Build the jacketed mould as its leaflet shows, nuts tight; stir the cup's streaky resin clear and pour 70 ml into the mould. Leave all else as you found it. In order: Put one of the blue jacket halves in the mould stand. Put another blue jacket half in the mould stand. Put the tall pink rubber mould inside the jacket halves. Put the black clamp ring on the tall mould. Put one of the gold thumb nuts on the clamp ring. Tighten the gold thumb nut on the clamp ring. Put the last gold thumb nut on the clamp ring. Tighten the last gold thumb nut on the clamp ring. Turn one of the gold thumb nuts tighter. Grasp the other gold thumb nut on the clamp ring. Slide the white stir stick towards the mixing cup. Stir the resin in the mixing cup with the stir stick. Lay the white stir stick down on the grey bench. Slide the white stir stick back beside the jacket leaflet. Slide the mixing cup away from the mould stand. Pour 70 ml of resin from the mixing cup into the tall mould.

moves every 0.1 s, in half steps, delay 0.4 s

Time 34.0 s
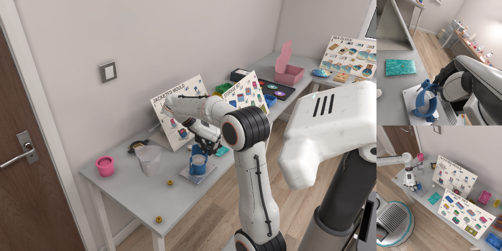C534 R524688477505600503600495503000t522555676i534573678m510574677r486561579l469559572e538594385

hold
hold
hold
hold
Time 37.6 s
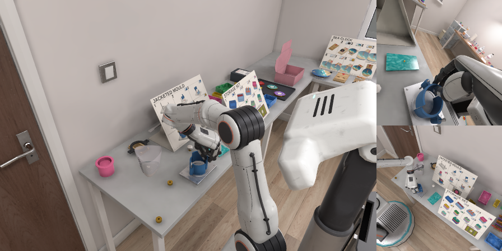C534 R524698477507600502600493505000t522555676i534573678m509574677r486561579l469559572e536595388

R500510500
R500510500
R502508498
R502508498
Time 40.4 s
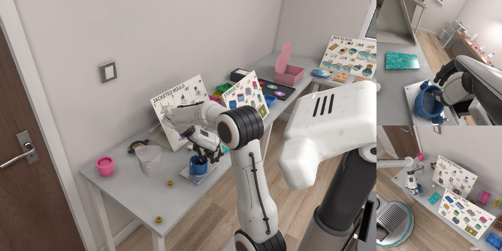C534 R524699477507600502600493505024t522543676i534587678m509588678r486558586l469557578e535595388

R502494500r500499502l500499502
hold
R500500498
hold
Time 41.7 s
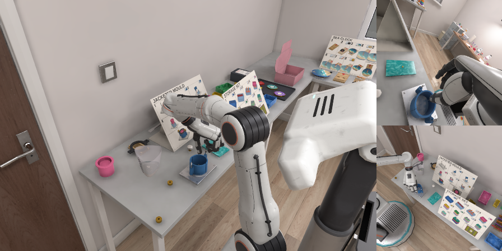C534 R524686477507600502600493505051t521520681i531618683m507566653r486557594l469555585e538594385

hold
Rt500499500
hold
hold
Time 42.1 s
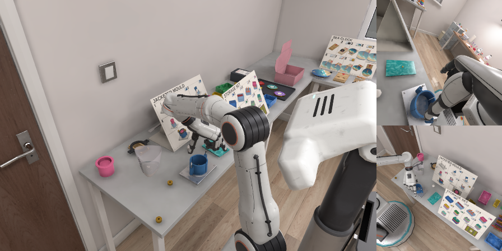C534 R524686477507600502600493505095t521485676i522644678m509560610r486557594l469555585e538594385

R484490495504498500500t501505501i500497500
R463482491510496501500t501511501i500491500
R431470484516492501500t500515501i500492499
R407462479520490504500i500494499
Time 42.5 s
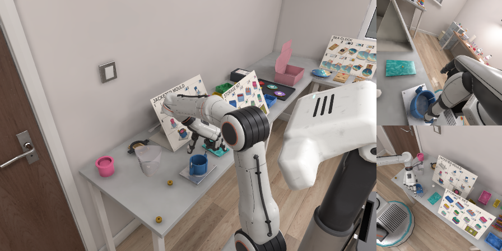C534 R524686477507600502600493505098t521484675i521643678m508562606r486557594l469555585e538594385

R394464476524488504500i500499500
R388474476526486506500t500504499i500497500
R384484475525486508500t500505501i500490500m500500499r500500499l501501499
R382492477527486509500t500502500i500500499m501500500r499500500l501500500
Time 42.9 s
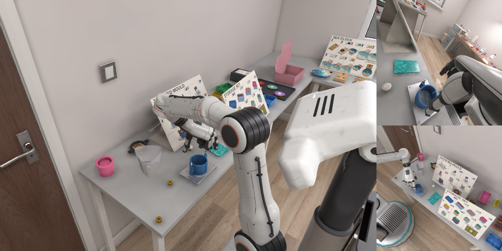C534 R513682476506599511599494508078t522498679i522633678m508562606r486557594l469555585e537593382

R382498477527486509500t500504500i500497500
R382502477525486510500t500500499i500503500r500500501
R386502477525486512500
R386504477525484512500t500498500m499500500
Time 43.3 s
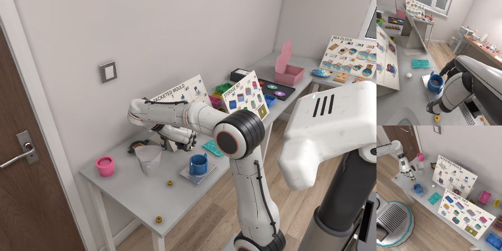C534 R488677472500595530599495516069t521504677i522626678m508562605r486557593l470556584e532593377

R384504477525484512500
R384506477525484512500
R387516480525484512500
R391526480525484512500
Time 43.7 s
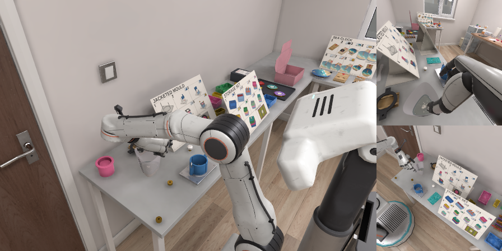C534 R462677468491588547597496525069t522505676i522629678m509562605r486557594l470555585e524595375

R393542480523484514500
R399556483521486514500
R409564490519488512500
R420562497517488510500
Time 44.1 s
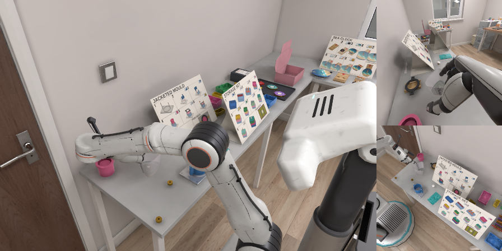C534 R436679464480576561594497534070t521504677i522629678m508562605r486557594l470555585e512600374

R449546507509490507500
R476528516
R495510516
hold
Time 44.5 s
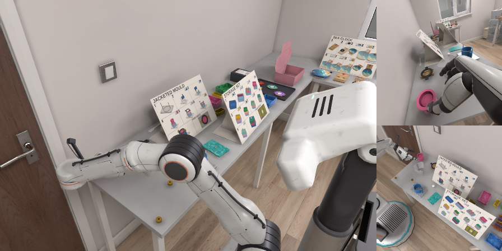C534 R414690461469564570591499542070t521504677i522629678m508562605r486557594l470555585e498610374

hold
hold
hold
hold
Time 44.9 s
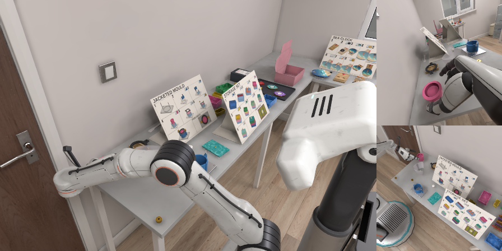C534 R408695463465562571589499545070t521504677i522629678m508562605r486557594l470555585e492615375

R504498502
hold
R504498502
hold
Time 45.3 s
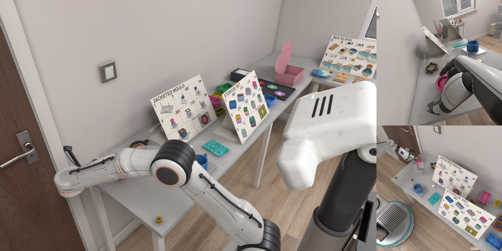C534 R408695463465562570589500545070t521504677i522629678m508562605r486557594l470555585e492615375

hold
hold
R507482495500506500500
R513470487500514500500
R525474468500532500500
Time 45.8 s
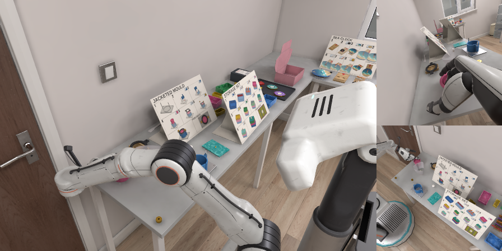C534 R409695464465562570589500545070t521504677i522629678m508562605r486557594l470555585e493615375

R539490451502552500500
R545504444502562500500
R544512454500558502500
R530520481500540502500
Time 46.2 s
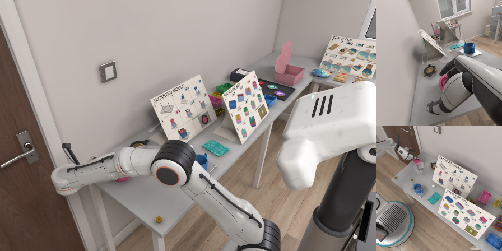C534 R411692462470562573592500538070t521504677i522629678m508562605r486557594l470555585e493615374

R515522507502520500500
R509514513
hold
hold
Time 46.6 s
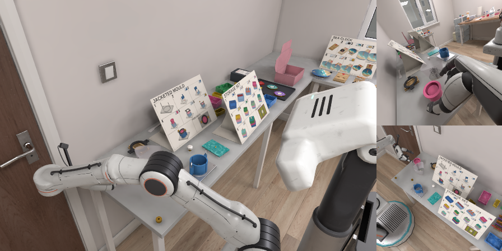C534 R421692452500562579600501499070t521504677i522629678m508562605r486557594l470555585e484624375

hold
R503504508
R505510516
R505518529
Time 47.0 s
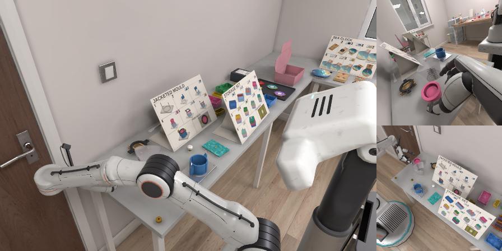C534 R422695453505561579600500494070t521504677i522629678m508562605r486557594l470555585e482629377

R505524535498500500500
R505524535
R503520528500500500500
R503510516
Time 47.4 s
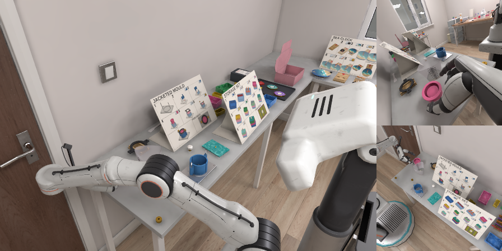C534 R423697456505561579600500494070t521504677i522629678m508562605r486557594l470555585e481630377

R503506508
R504500504
hold
hold
